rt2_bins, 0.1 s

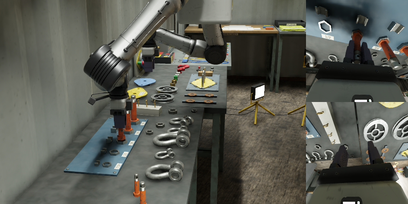R 260 -363 190, 0 0 -100, 0 -100 0, 54. L 302 116 86, 0 0 -100, 5 -100 0, 19. Base. Camera -12 1426 597, 14 -94 -31, -99 -14 -2

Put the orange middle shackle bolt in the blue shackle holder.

0 128 128 128 128 128 128 108 128 129 126 128 128 128 255 128 128 128
